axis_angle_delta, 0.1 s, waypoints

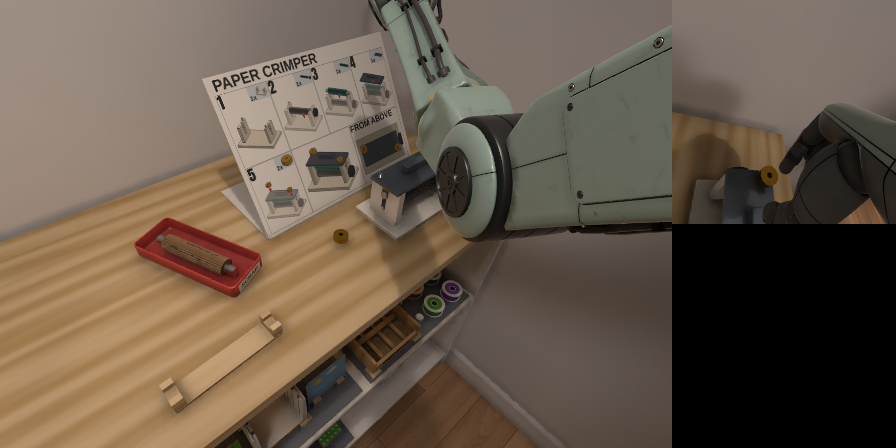R 722 -63 165, 0 0 -100, 9 -100 0, 21, tips 18 28 149, 20 85 150, 8 51 85, -13 48 76. Base. Camera 123 191 513, 72 -7 -69, -8 -100 2

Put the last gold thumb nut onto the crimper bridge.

position: -0.6 3.6 0.1; rotation: 0.00 0.00 1.00 22.4; gripper: 2.2; thumb: 0.1 0.0 0.0; index: 0.0 0.0 0.0; middle: 0.0 0.1 0.4; ring: 0.0 0.0 0.3
base: 0.0 0.0 0.0
